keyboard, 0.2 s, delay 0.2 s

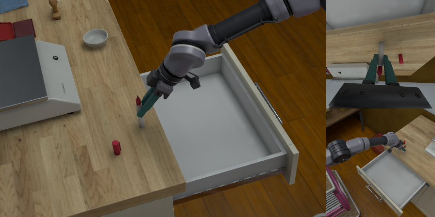R -138 1056 1079, -58 82 -2, 3 0 -100, 17. Camera 2034, -5 70 71, 100 7 0

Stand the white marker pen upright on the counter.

> z29
